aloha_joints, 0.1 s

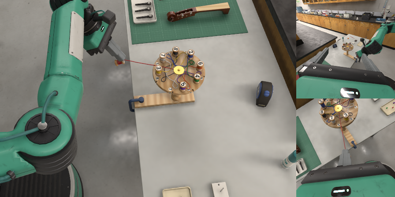R joints 80 -11 -92 78 -131 100 109, 588 175 172, 50 -21 -84, -39 -92 0, 0. L joints 18 58 22 107 -68 76 -46, 543 432 428, 56 -78 -29, -83 -53 -18, 110. Torso joints 671. Camera 626 -370 857, 3 50 -87, 99 -11 -2
[0.306, 1.005, 0.379, 1.860, -1.186, 1.328, -0.796, 1.00, 1.399, -0.194, -1.600, 1.353, -2.282, 1.746, 1.909, 0.00, 0.671]

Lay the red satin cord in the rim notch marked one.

[0.306, 1.005, 0.379, 1.860, -1.186, 1.327, -0.796, 1.00, 1.375, -0.198, -1.632, 1.340, -2.312, 1.719, 1.923, 0.00, 0.671]
